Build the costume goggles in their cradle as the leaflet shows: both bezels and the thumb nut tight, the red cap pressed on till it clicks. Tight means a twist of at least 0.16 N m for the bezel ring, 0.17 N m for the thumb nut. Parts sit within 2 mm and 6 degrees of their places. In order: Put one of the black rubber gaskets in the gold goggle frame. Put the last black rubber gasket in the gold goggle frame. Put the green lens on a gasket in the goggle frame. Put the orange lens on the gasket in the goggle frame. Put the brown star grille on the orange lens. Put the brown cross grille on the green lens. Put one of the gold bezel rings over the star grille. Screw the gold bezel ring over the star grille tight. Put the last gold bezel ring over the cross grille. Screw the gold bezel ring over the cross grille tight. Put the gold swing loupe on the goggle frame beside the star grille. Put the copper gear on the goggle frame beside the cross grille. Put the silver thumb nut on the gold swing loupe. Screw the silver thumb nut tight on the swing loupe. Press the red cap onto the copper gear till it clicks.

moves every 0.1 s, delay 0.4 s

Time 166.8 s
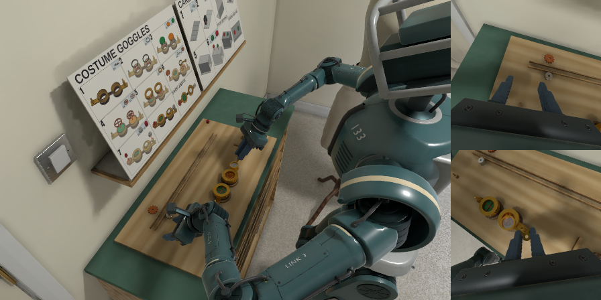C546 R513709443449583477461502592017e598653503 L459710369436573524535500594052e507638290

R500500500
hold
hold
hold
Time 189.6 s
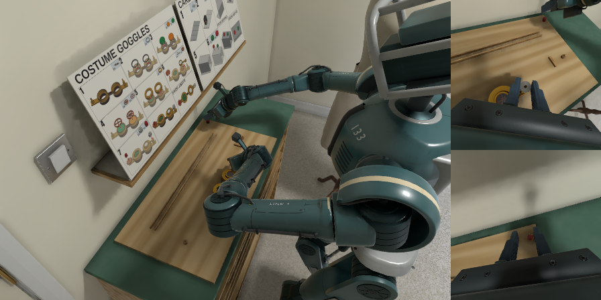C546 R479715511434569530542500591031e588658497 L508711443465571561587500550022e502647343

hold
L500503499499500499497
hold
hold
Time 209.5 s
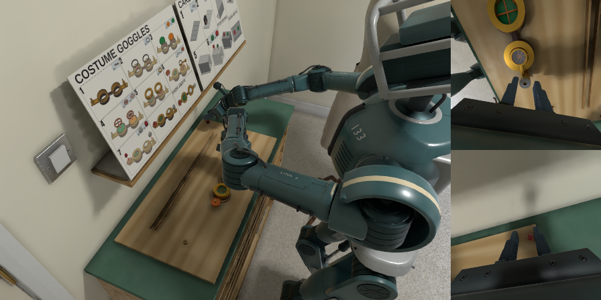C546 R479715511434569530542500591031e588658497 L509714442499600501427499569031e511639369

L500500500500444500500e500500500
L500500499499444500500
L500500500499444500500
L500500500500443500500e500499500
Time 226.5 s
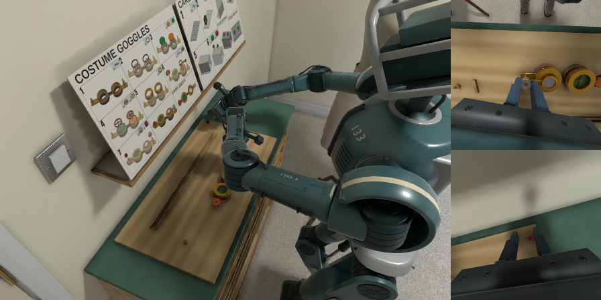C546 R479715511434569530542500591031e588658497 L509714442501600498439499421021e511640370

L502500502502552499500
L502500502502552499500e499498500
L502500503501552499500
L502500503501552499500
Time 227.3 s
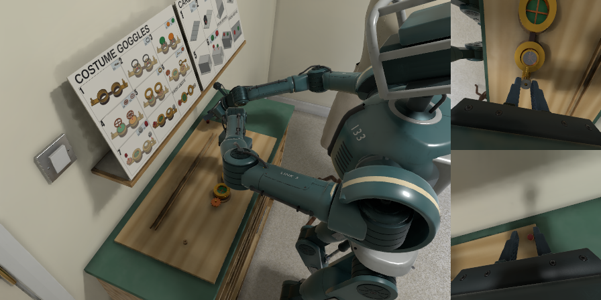C546 R479715511434569530542500591031e588658497 L509714441501600498415501553021e511639370

L502500502501538499500
L502500502501531499500
L502500502501529499500e501499502
L502500502501529499500
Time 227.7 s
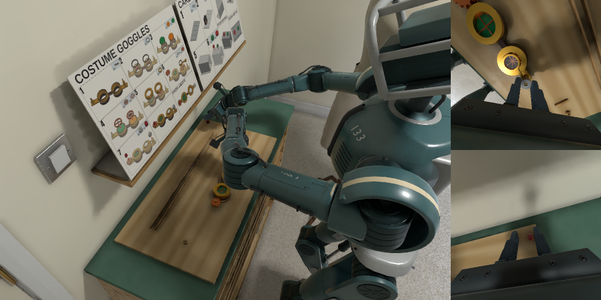C546 R479715511434569530542500591031e588658497 L509714442500600498473502596021e511639370

L502500502501529499500
L502500502501523499500
L502500502501512499500
hold
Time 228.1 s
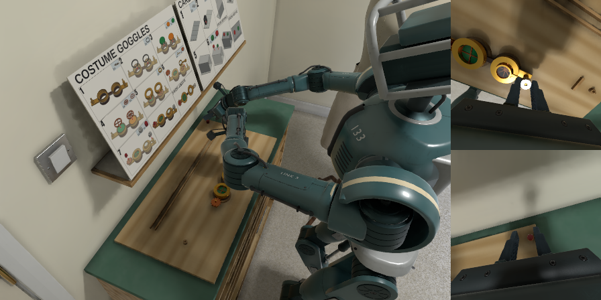C546 R479715511434569530542500591031e588658497 L509714442500600498521502598021e511640370

hold
hold
hold
L500500500500500500500
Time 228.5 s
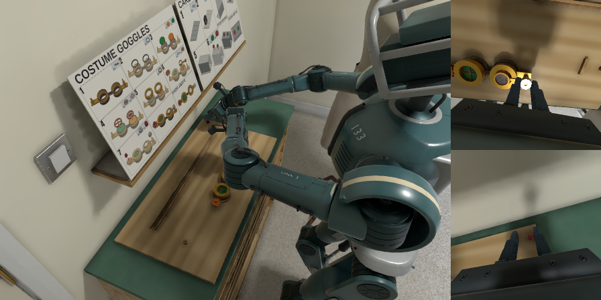C546 R479715511434569530542500591031e588658497 L509714442501600498549501587021e511640370

hold
hold
hold
L500500500500500500515
L500500500500500500507
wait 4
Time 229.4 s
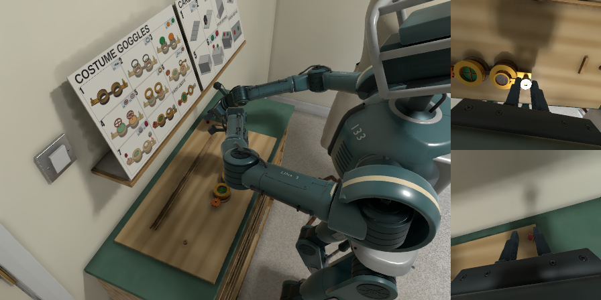C546 R479715511434569530542500591031e588658497 L509714442501600498549501587022e511640370

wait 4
L500500500500500500489
hold
hold
hold
L501500501500504500500
L501500502501513499495
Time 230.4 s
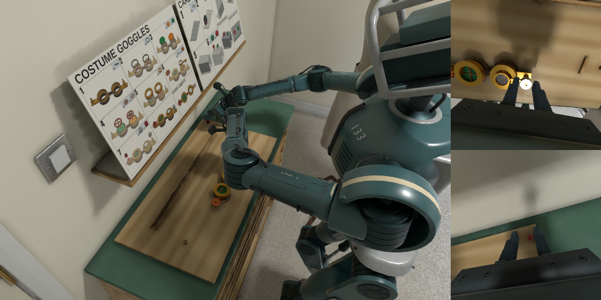C546 R479715511434569530542500591031e588658497 L509714442501600498549501587025e511640370

L502500502501521499500
L502500502501524499500
L502500502501524499500
L501500502501524499500
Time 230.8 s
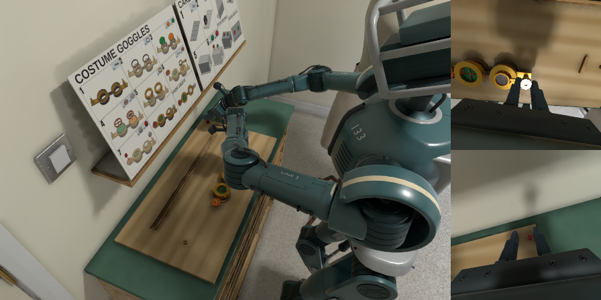C546 R479715511434569530542500591031e588658497 L509714442501600498552501585021e511640370

L501500502501521500500
L502500502501513500500
L502500501
hold
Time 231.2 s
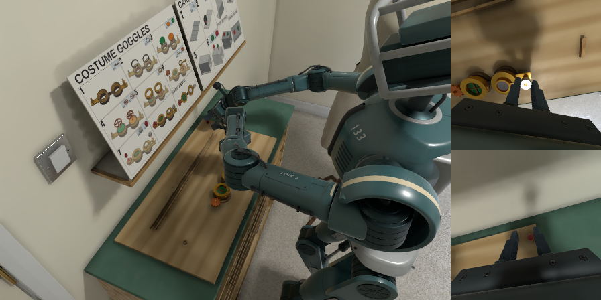C546 R479715511434569530542500591031e588658497 L509714442501600498576500565022e511640370

hold
hold
L502500501500501499514
L502500501500501499506
hold
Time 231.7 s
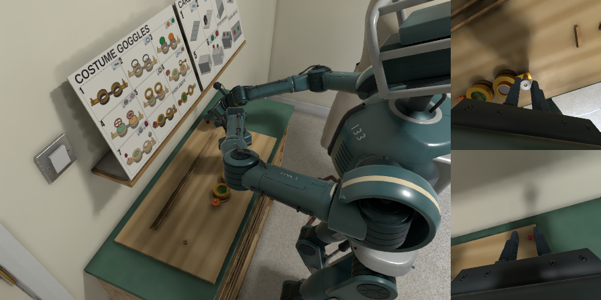C546 R479715511434569530542500591031e588658497 L509714442501600498585500553022e511640370

hold
hold
hold
hold
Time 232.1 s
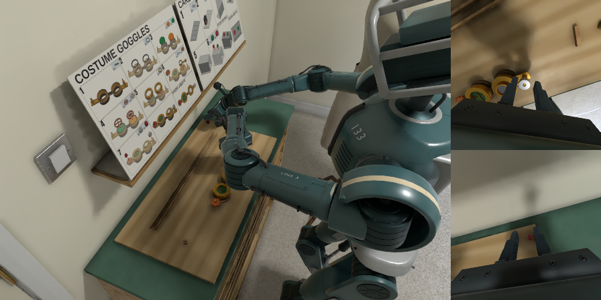C546 R479715511434569530542500591031e588658497 L509714442501600498585500553033e512640370

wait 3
L500500500500500500503
hold
L500496500
L500486500e497489499
L500481500
L499488500
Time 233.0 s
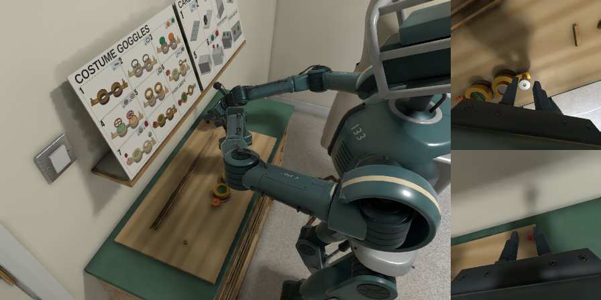C546 R479715511434569530542500591031e588658497 L509714442502600498585499552031e512640370

L500497500500500500500
hold
hold
R500500500500500500493 L497494491501498502519
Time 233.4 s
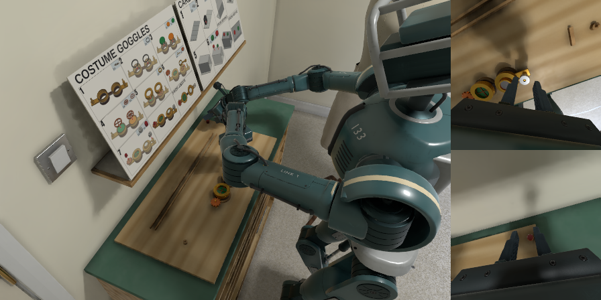C546 R479715511434569530542500591031e588658497 L509709442502600499585499552031e511637370

L493489481502495505500
L486491466504492508500
R500499500500500500496 L483497454505489510500
L481500448505488511500e478485447
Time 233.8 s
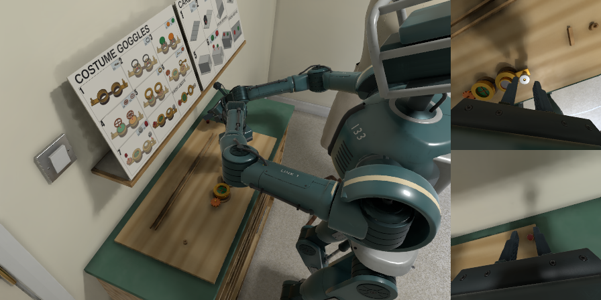C546 R479715511434569530542500591031e588658497 L509709442501600499585500552032e510637370

L481500447506488512500
R500500500 L482500448507488511500
R500501500 L482500448507488511500
R499508501 L481501447508488511500
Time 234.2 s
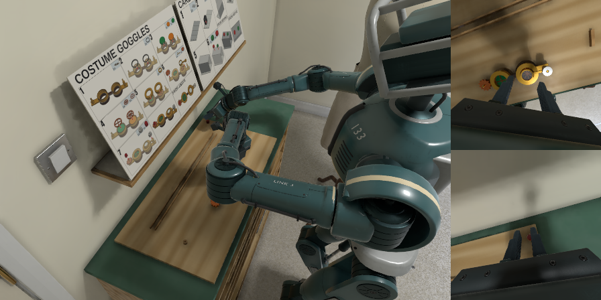C546 R479715511434569530542500591020e588658497 L504706426488599504577506563050e502632355

R499515503 L481500448508488511500
R499516503 L481500449509488510500
R499514503 L481500449509489510500
R499511502 L482501448510489510500
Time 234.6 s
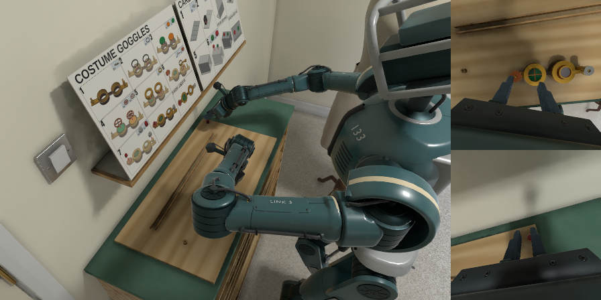C546 R479715511434569530542500591020e588658497 L496705404470595511563511576050e497628333

R500508502 L482501449510490510500
R500504502 L483500454510491509500
L485500461508492508500e523503457
R500500500 L489500472506494506500e518501470
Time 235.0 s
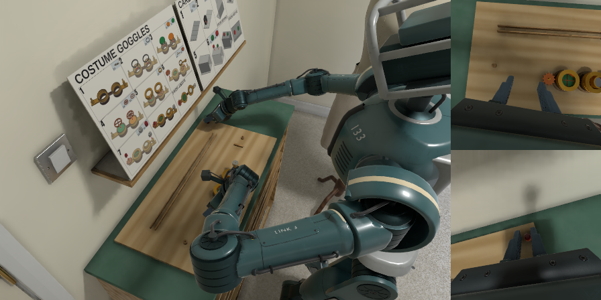C546 R478721513434569530542500591020e586660495 L488705382454587517548508587050e499629308

L493500482504496504500e512500482
L496500491
hold
hold
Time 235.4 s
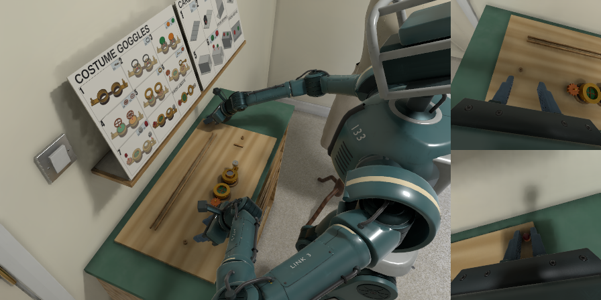C546 R478723513434569530542500591020e585661494 L482705364441578521536502593050e509631286

L500500500
R500500500500501500497
hold
R500500500500500500500
R500500500500500500497
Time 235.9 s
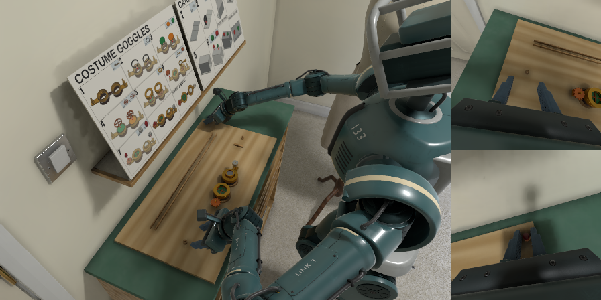C546 R478723513434569530542500591020e585661494 L481706361439576522534500594050e512631281

hold
R500500500500500500497
hold
R500500500500500500497
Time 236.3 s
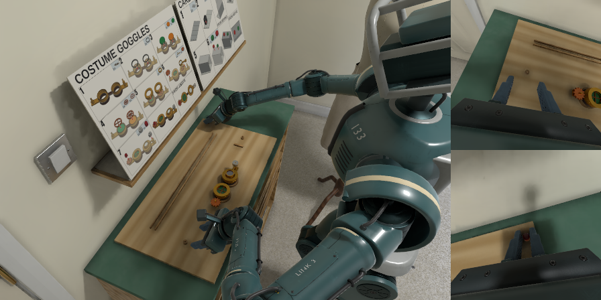C546 R478723513435569530542500591015e585661494 L481706360439576522534500594050e512631281

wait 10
R500487497500499500500
R501475491500498500500
R503472475500495499500
R506480456499491497500
R507488445499489497500
R508493442499488498500
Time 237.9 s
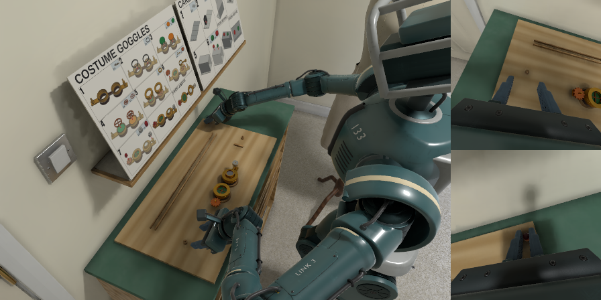C546 R478722513435569530542500591014e586660494 L481706361439576522534500594050e512631281

R509497441499488498500
R509497440500488498500
R508497440500488498500
R508497440499488499500
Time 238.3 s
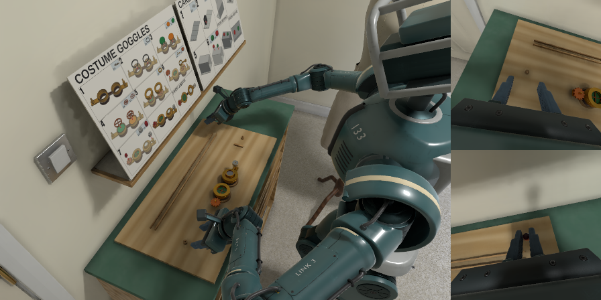C546 R480712497433571522532500595014e589657498 L481706361439576522534500594050e512631281

R508498441499488499500
R508499440499488500500
R508499440499487500500
R509500441499487501500
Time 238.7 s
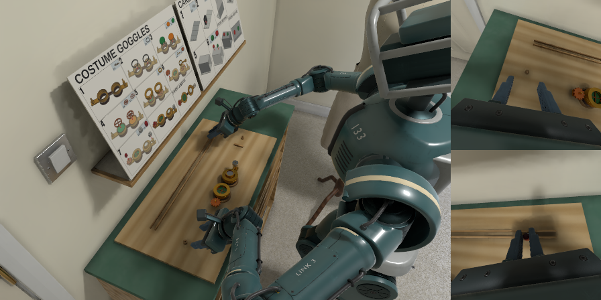C546 R484711472432573511515499599014e589659497 L481706361439576522534500594050e512631281

R508500441500488501500
R508500440500488501500
R508500440499488502500
R509501442499488502500
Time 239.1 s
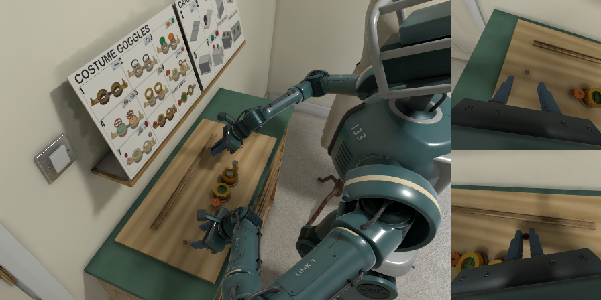C546 R488710447432573498497501600014e586662494 L481706361439576522534500594050e512631281

R508502448499489502500e488514479
R506503455500491502500
R505504467500494502500
R503504478500496502500
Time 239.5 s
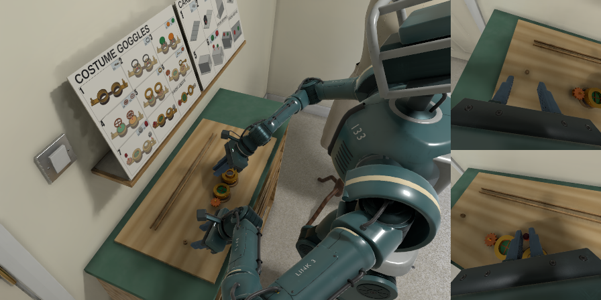C546 R492710422432572485480501598014e579666487 L481706360439576522534500594050e512631281

R502503490
R500501497499499500500
hold
hold
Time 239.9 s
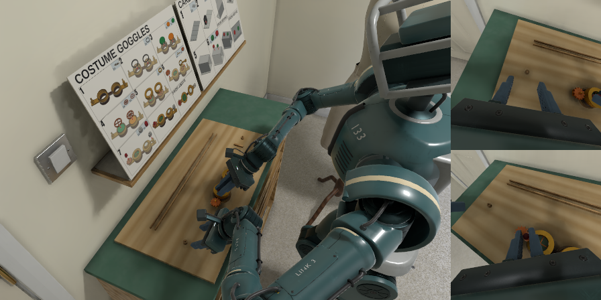C546 R495711404432570477467500595014e575671479 L481706360439576522534500594050e512631281

hold
R499500500
R497500499
R495500498501500500500
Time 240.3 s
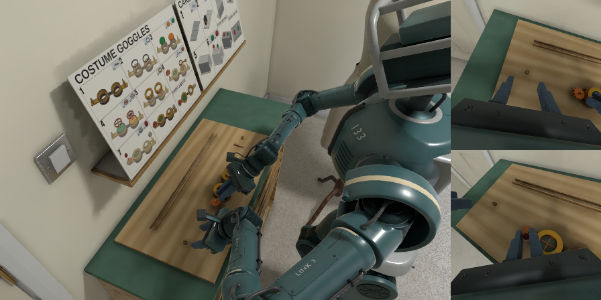C546 R496712401432569474465501594014e575672478 L481705361439576522534500594050e512631281

R495501499
R495501499
R495500498
R494500498
R495501499
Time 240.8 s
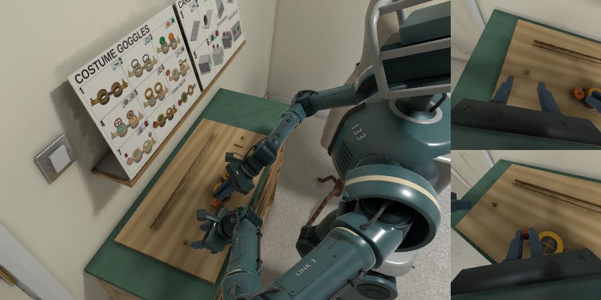C546 R495712401432569475466500594014e574672477 L481705361439576522534500594050e512631281

R496503499
R498505499
R500506500
R501506500
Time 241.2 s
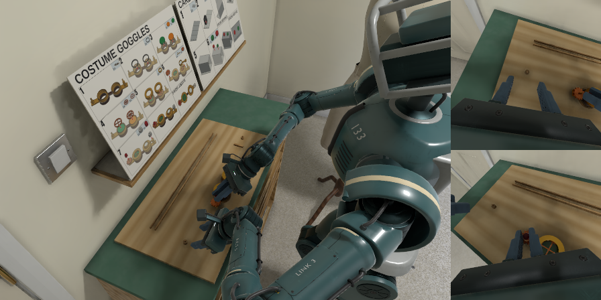C546 R492712400432569475466500594014e572671476 L481705361439576522534500594050e512631281

R500505500
R500505500
R500505500
hold
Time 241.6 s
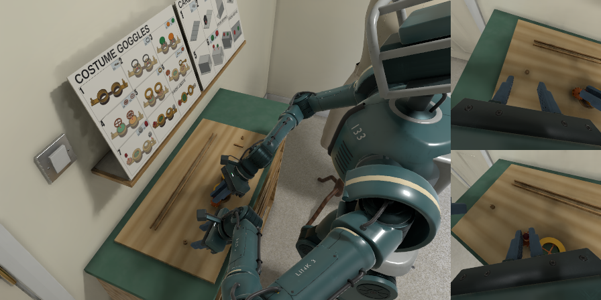C546 R491714400432569475465500594014e572672475 L481706361439576522534500594050e512631281

hold
hold
hold
hold
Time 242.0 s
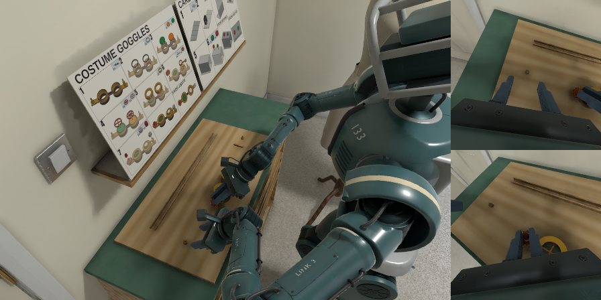C546 R491716400432569475466500594014e572672474 L481706361439576522534500594050e512631281

R500501501501500500493
R500502501501500500493
R500503501500500500493
R501504501
R501505502
R501506502
hold
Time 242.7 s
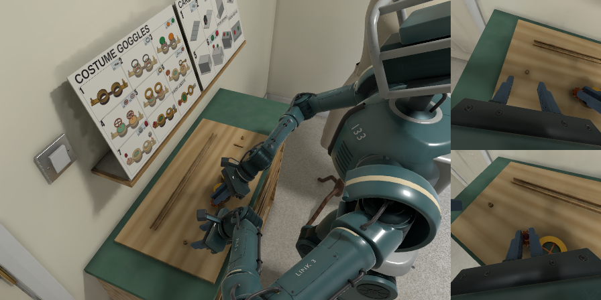C546 R491716400432569475465499594014e572673474 L481705360439576522534500594050e512631281

hold
hold
hold
hold
R501503502
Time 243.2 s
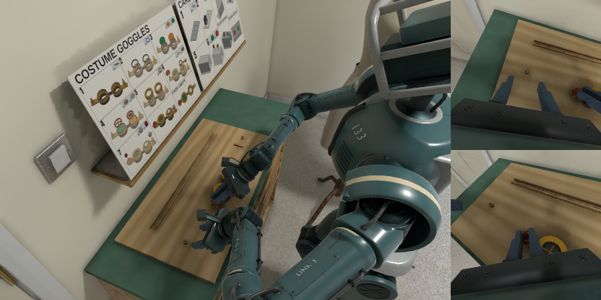C546 R491716400431568475465500594014e573673475 L481705360439576522534500594050e512631281

R500502501
R500500501501501499500
R500498500
hold
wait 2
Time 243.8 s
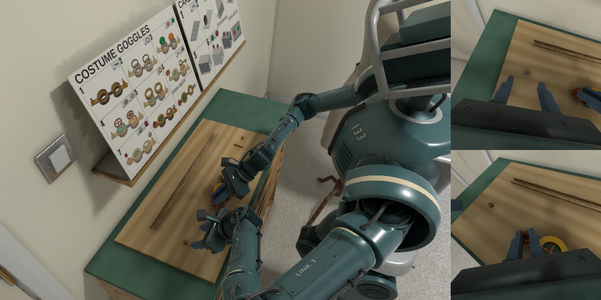C546 R491716400432569475465500594014e573673475 L481706361439576522534500594050e512631281

hold
hold
R500499500501500500515
R500499500501500500507
R500500500
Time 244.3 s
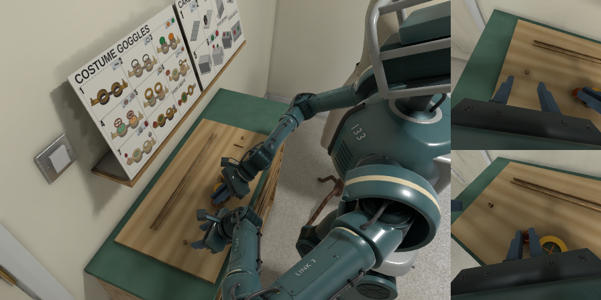C546 R491716400432569475466500594014e572673474 L481705361439576522534500594050e512631281

R500501500500500500500
hold
hold
R502488503500501500530
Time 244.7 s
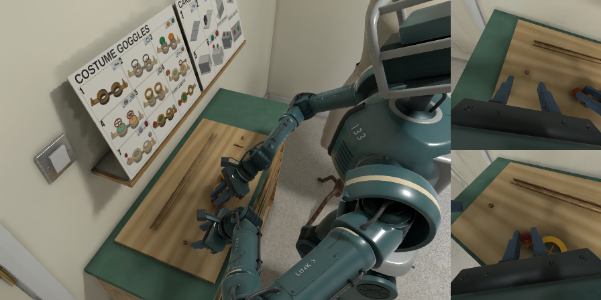C546 R491715400432569476466499594020e572672474 L481705361439576522534500594050e512631281

R505478509500502499500
R512477525500507497500
R520486541500512495500
R524493550500514495500
R526499552500515496500
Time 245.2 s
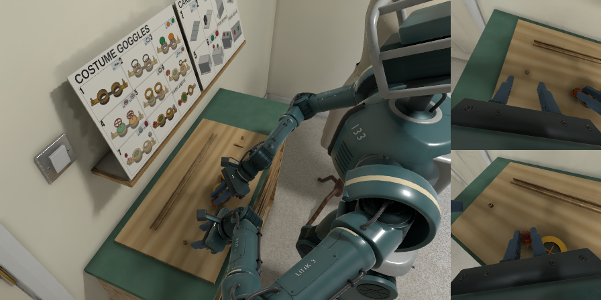C546 R492714400432569476466499594022e572672475 L481706360439576522534500594050e512631281

R527501553500516496500e535497525
R527500553500517496500
R526499552500516497500
R526498553501516498500
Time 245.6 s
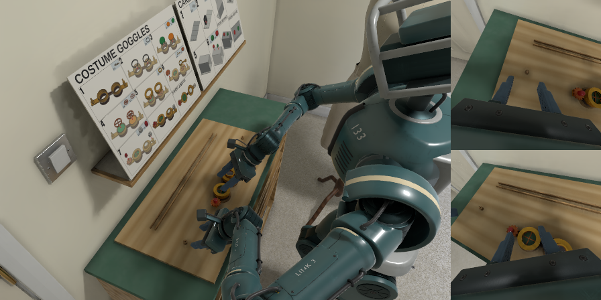C546 R498707415433573486480501598051e578668484 L481706361439576522534500594050e512631281

R527498554501517499500
R526497552501517499500
R526496552501516500500
R526497551501516501500
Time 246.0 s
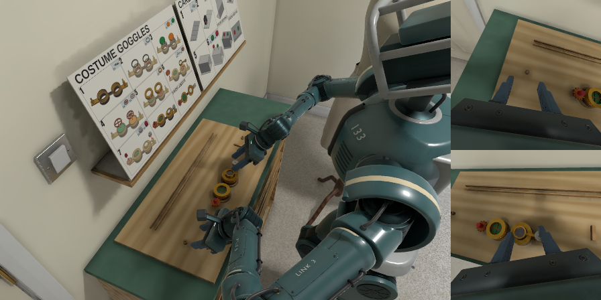C546 R509707437435576501503502600051e593665495 L481706361439576522534500594050e512631281

R524497547501514501500
R520498540501512501500
R514499530501509501500
R509500519501506501500
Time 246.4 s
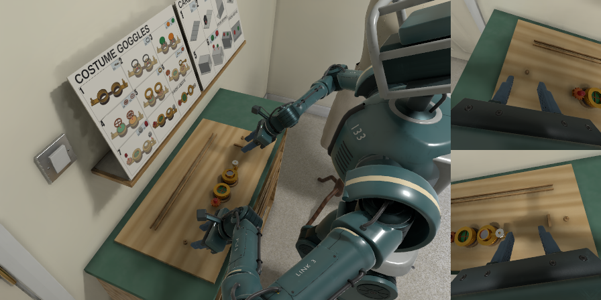C546 R520706459438577516526501596051e608658502 L481706361439576522534500594050e512631281

R504499509
R502500503
hold
hold
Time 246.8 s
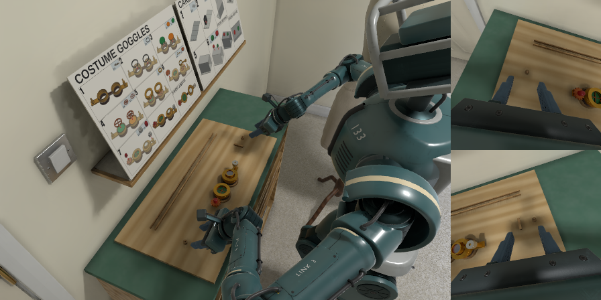C546 R528705476441576528543500590051e620651506 L481705361439576522534500594050e512631281

hold
hold
hold
hold
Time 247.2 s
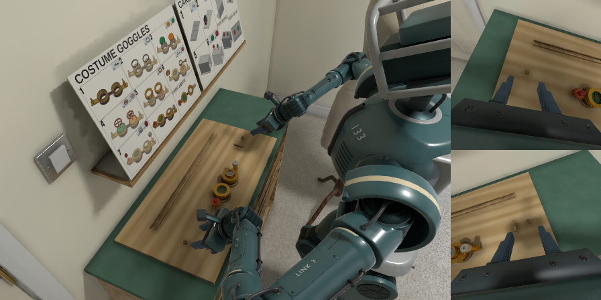C546 R530705478441575530545500589051e621650506 L481706361439576522534500594050e512631281

hold
hold
hold
hold
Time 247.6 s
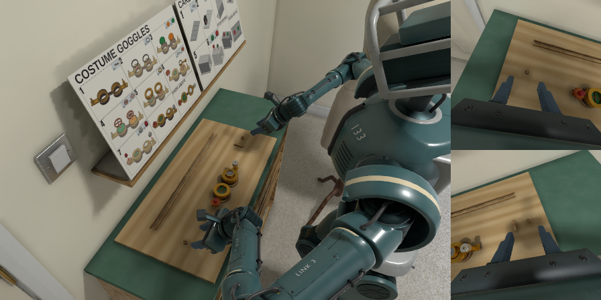C546 R530705478441575530545500589051e621650506 L481706361439576522534500594050e512631281

hold
hold
hold
hold
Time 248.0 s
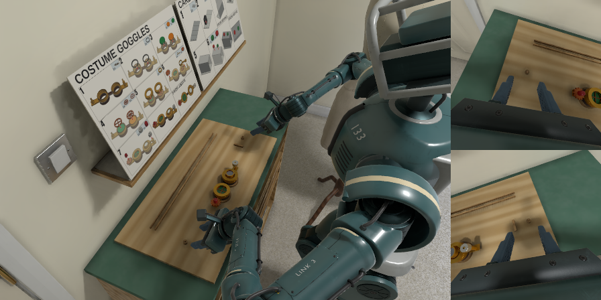C546 R530705478441575530545500589051e621650506 L481706361439576522534500594050e512631281

done
